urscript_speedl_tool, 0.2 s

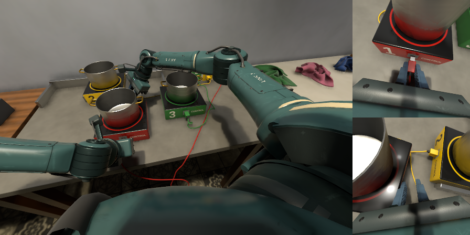R -219 383 501, -56 82 -10, -57 -29 77, 24. L -190 404 253, -12 77 63, 98 -1 19, 18. Base. Head -31 46. Camera 442, 0 72 70, 100 0 0

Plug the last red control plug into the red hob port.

speedl(in_tool([0.000, 0.000, 0.000, 0.00, 0.00, 0.00]), a=5) # right
rq_move(195) # right
speedl(in_tool([0.021, 0.000, 0.016, 0.00, 0.00, 0.00]), a=5) # left
rq_move(255) # left
set_base([0.000, 0.000, 0.00])
set_head([0.00, 0.00])
